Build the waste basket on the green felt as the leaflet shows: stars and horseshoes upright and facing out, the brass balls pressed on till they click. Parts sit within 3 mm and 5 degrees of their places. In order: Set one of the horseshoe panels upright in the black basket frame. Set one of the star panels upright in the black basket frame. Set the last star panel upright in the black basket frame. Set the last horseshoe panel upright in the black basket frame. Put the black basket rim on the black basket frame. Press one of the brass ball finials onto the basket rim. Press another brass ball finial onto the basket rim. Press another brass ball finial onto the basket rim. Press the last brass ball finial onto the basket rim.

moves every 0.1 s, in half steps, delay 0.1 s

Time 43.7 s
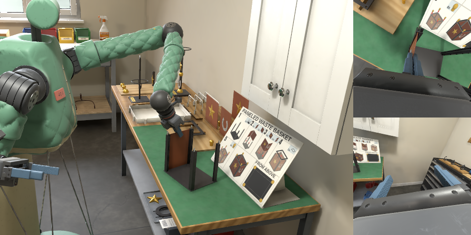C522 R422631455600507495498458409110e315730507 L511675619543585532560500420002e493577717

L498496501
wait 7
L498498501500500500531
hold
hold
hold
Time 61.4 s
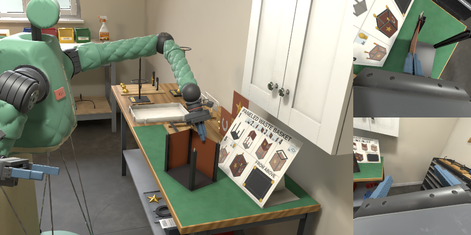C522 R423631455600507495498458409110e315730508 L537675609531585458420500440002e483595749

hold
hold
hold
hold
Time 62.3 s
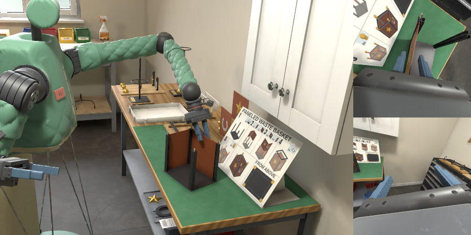C522 R423631455600507495498458409110e315730508 L537673609531585458420500440033e482594749

L507424519498502499500e483466516
L519430536500504500500e478476527
L531446560500506500500e473492536
L541462576500508500500e469504545
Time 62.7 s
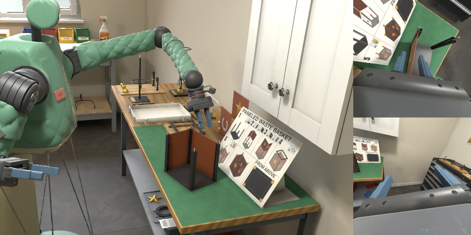C522 R422631455600507495498458409110e315730507 L539659613531585457419500441033e479587752

L549474586500508500500
L552480591500508500500
L551484593500508500500
L549484592500510500500e474516534
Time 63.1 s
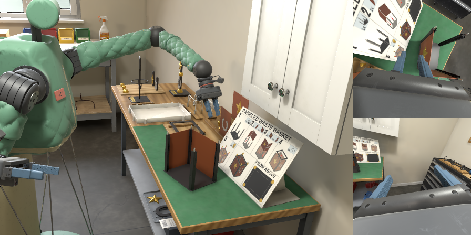C522 R423631455600507495498458409110e315730507 L550652630528585456416500446033e471589763

L549480592500510500500
L551480593500508500500
L552482591500508500500
L553482593501510498500
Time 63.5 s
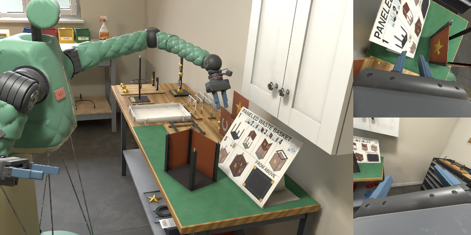C522 R422631455600507495498458409110e315730507 L561649650525585454412499452033e465593771

L550484590501510498500e491512512
L550480590500508500500e494506507
L550478590500508500500
L550482588500510500500
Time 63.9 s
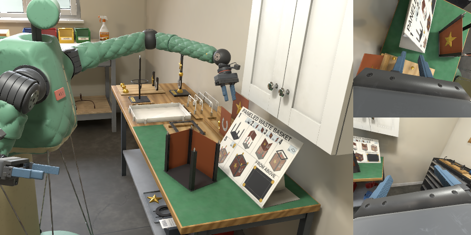C522 R423631455600507495498458409110e315730507 L572646670522585452409500458033e461595775

L552482591501510498500
L552482591501508498500
L547484586500508500500e516506486
L543488578500508500500e519504482
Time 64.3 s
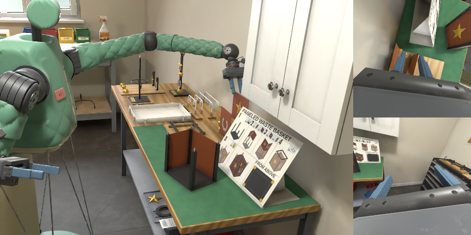C522 R423631455600507495498458409110e315730507 L583643689519585450406500465033e461598775

L534498559501506498500e519506482
L522506539
L511506520502502501500
L502504507
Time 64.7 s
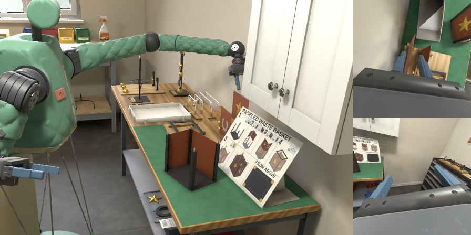C522 R423631456600507495498458409110e315730507 L591643703516585449405500469033e463599774

L498502499
hold
hold
hold
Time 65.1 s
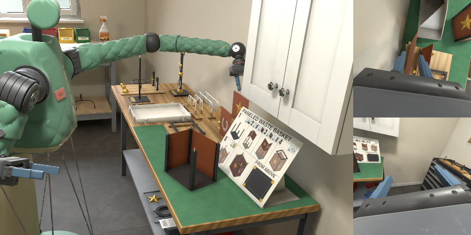C522 R423631455600507495498458409110e315730507 L592644704516585450405500470033e464599773

hold
hold
L497496495
hold
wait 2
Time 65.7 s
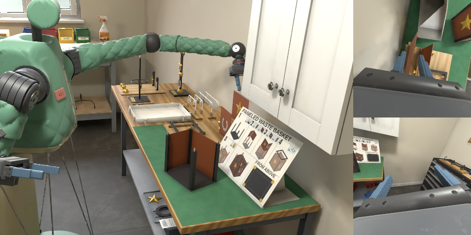C522 R423631455600507495498458409110e315730507 L592644703516585450405500470033e464599773

L498510499
L496528499
L496546499
L497552497
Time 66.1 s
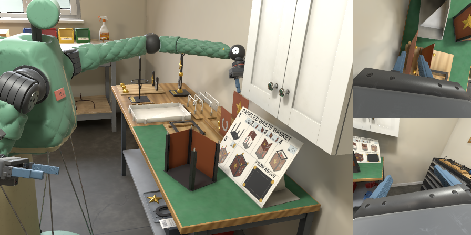C522 R423631455600507495498458409110e315730507 L592648703516585450405500470033e464601773

L499542498498500499500
L498520499
L496506501
hold
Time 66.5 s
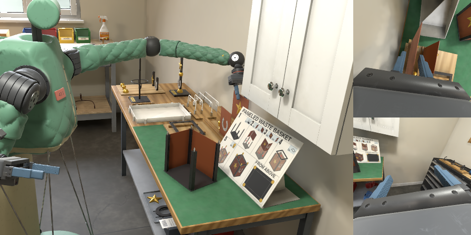C522 R423631456600507495498458409110e315730507 L592656703516585449405499470033e464605774

hold
L499496498
L499496498500500500467
hold
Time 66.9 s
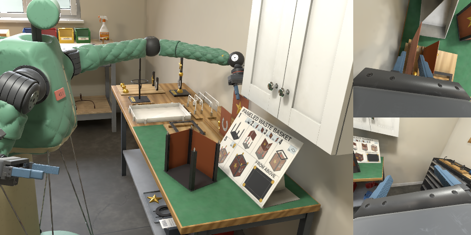C522 R423631455600507495498458409110e315730507 L592656703516585449405500470033e464605774

hold
hold
hold
hold
hold
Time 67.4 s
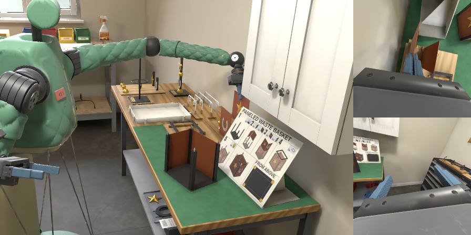C522 R423631455600507495498458409110e315730507 L592656703516585449405500470002e464605774

L498484499
L498470499
L497444497e511476489
L495420496
L489402493
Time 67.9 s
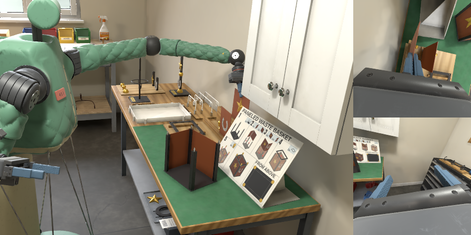C522 R423631456600507495498458409110e315730507 L592652703515585449405499470002e464603773

L481404485501498498500
L467414470501496498500
L450428457500496500500
L436440445500496500500e482474512
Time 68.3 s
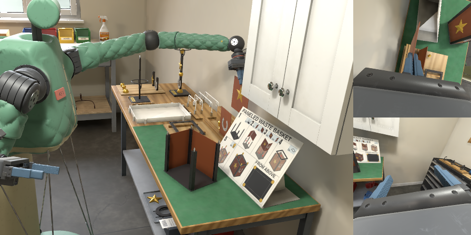C522 R423631455600507495498458409110e315730507 L588633700517585450405500468002e462595775

L428450437500494500500e482474512
L423452431502492501500e483474510
L422452429502494501500e485478508
L423454431500494500500e488478505
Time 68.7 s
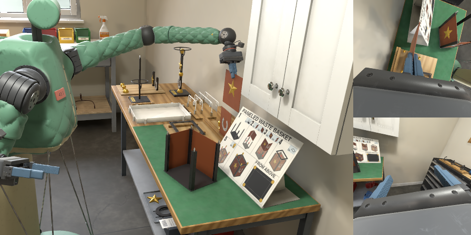C522 R423631456600507495498458409110e315730507 L574623688519585451407500464002e456590779

L425456434500494500500
L423454433500494500500
L425452434500494500500
L425458432502494501500
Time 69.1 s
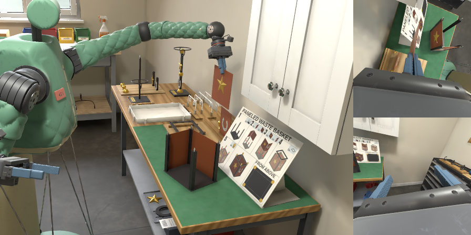C522 R423631455600507495498458409110e315730507 L558614673521586453409500459002e452585781

L430464429502494501500e506470487
L434474422499494502500e514470479
L440484415500494500500e522472473
L450498412502494501500e530476467
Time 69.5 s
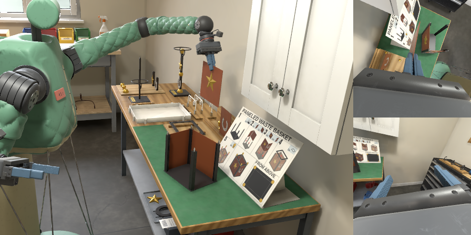C522 R423631455600507495498458409110e315730507 L543608658523586455411500455002e452579779

L454506404502494501500e539474455
L456510403500494500500e540474453
L455510400500492500500e544472446
L454512402501492502500e546470440
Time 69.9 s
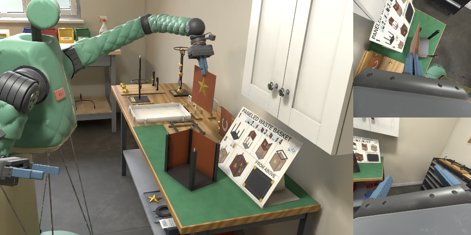C522 R423631455600507495498458409110e315730507 L534609638525587456413500450002e458573771

L454512404502494501500e547472434
L456510405500494500500e546472430
L454510404500494500500e545470425
L456512405502494501500e545470419
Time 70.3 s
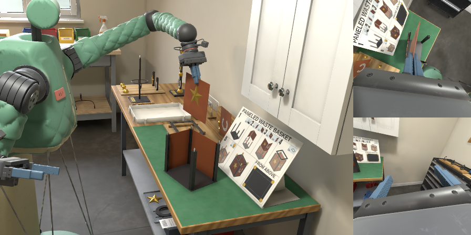C522 R423631455600507495498458409110e315730507 L525613617527587459416500446002e467566758

L457512407502494501500e544472417
L459514414499494502500e539476417
L463518423500494500500
L470522444500496500500
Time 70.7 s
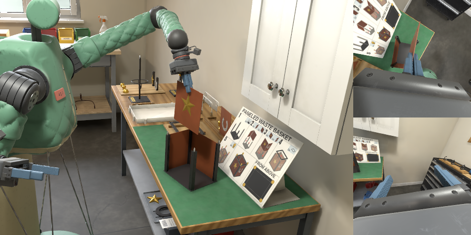C522 R423631455600507495498458409110e315730507 L516617596528588461419500442002e476559741

L477520463500498500500
L490514485
L494510498
hold
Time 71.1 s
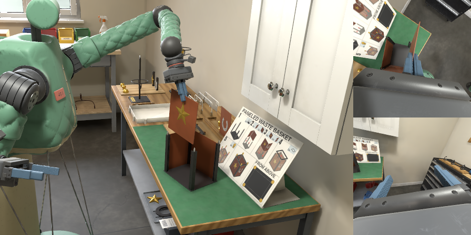C522 R423631455600507495498458409110e315730507 L512622586529588462420500440002e480558732

L497496503
hold
hold
hold
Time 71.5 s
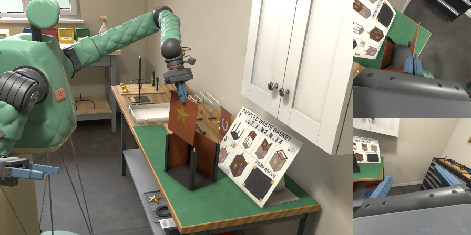C522 R422631455600507495498458409110e315730507 L512623586529588461420500440002e481559732

hold
L498494506
L498494508
L498494508
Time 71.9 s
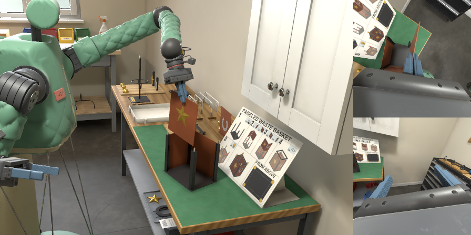C522 R423631455600507495498458409110e315730507 L512623586529588462420500440002e481559732

hold
hold
hold
L497498503
L497500503
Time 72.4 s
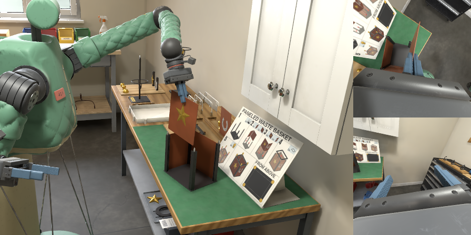C522 R423631455600507495498458409110e315730507 L512623587529588462420500440002e481559732

L497502503
L497504503
L497506503
L497506503
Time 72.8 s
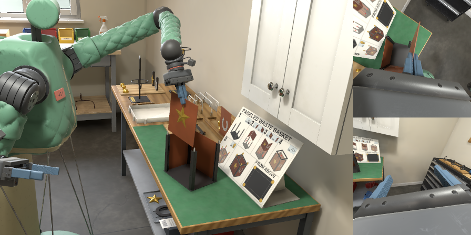C522 R423631455600507495498458409110e315730507 L512625587529588461420500440002e481560732

L497506503
L497504503
L497504503e504502493
L497506503e504502493
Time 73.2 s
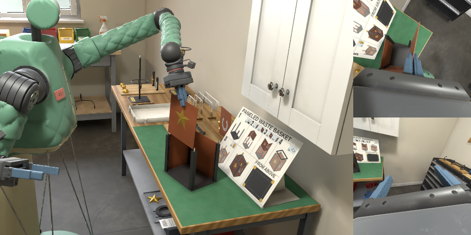C522 R423631455600507495498458409110e315730507 L512628587529588461420500440002e482561732

L497506503
L497504503
L500502500
L501502498
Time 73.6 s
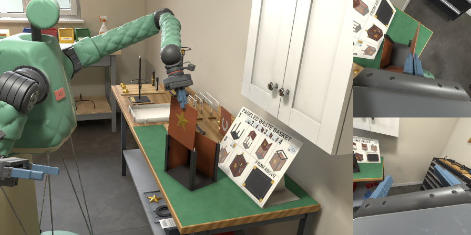C522 R423631455600507495498458409110e315730507 L512630587529588462420500440002e482561732

L501500498
L498500501498500499500
L496500505497500497500
L494502507495500496500
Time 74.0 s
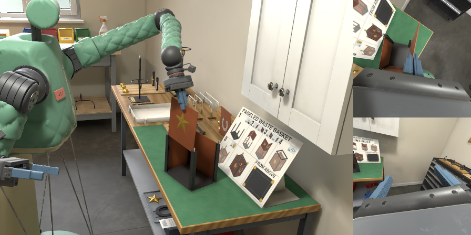C522 R423631455600507495498458409110e315730507 L512631586529588461420500440002e482562731

L494502507495500496500
L493502509495500496500
L493502509
L494502507497500497500
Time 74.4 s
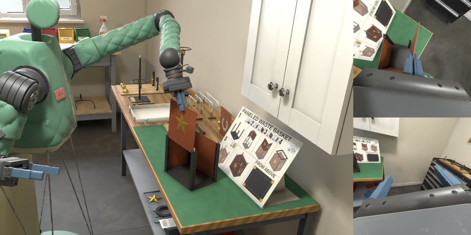C522 R423631455600507495498458409110e315730507 L512633588531586458420500440002e482564734

L494502507
L494500507
L496498505
hold
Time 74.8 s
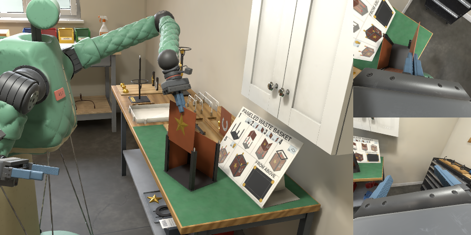C522 R423631455600507495498458409110e315730507 L511634588532585457420500440002e482565735

L497496503
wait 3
L496504505
L496518505
L496542505500500500500e511524497
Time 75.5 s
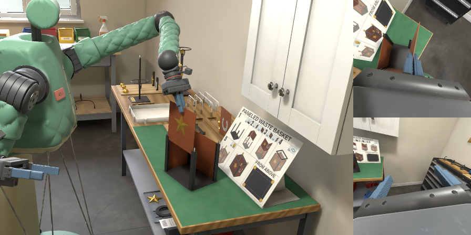C522 R423631455600507495498458409110e315730507 L511635588532585457420500440002e482566735

L496562505e515532492
L497574503e519542491
L497580503e522546487
L497582503e522548487
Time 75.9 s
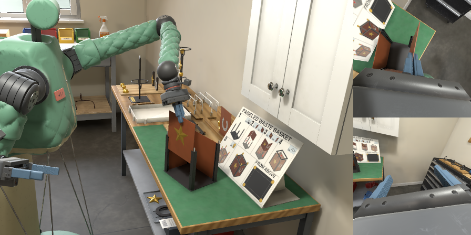C522 R423631455600507495498458409110e315730506 L511648589532584457420500440002e485572734

L497584503e521550485
L497574503e518550488
L497562503e515546492
L497544503e511532491
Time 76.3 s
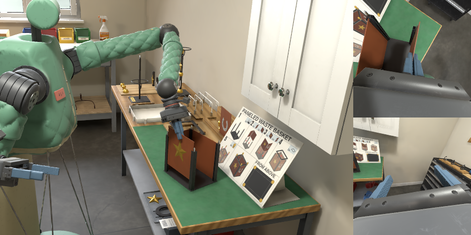C522 R423631455600507495498458409110e315730507 L511666589532585457420500440002e489582732

L496530505e508524494
L497514503e505514495
L497504503e503508497
Le502506499
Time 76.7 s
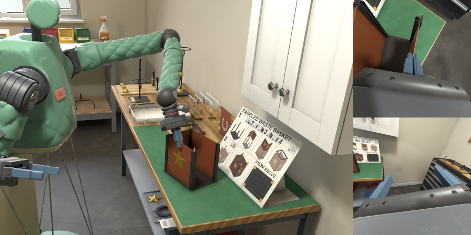C522 R423631455600507495498458409110e315730507 L511675589532585457420500440002e490588732

L497498503e502504499
Le502498494
hold
hold
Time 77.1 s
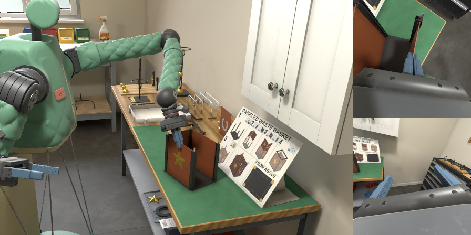C522 R422631455600507495498458409110e315730507 L511675589532585457420500440002e490588732

L498494501
hold
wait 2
L498498501500500500531
hold
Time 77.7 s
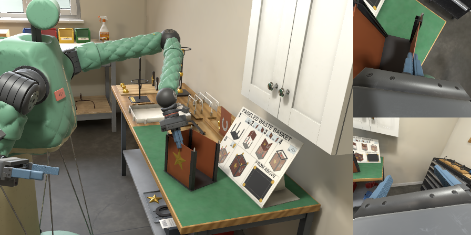C522 R423631455600507495498458409110e315730507 L511675589532585457420500440002e490588731

hold
L499498504
hold
L499488504
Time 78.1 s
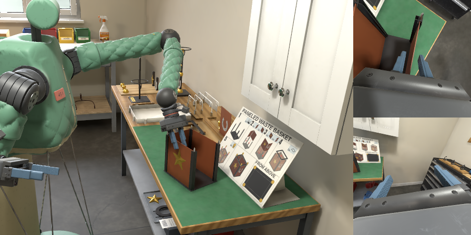C522 R423631455600507495498458409110e315730507 L511675589532585457420500440033e490588731

L498476501498500499500
L499454504
L500436508e487462509
L511428522501504498500e479456523
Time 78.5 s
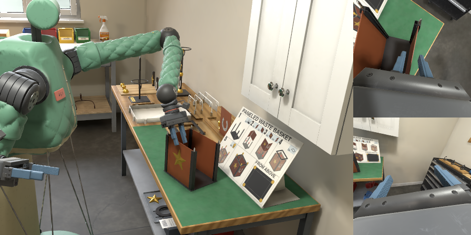C522 R423631455600507495498458409110e315730507 L511669589532584457420500440033e489586733

L520438539501506498500e472468540
L534460563500508500500e465488559
L548480584499508502500e460502572
L553494593499508502500e458514576
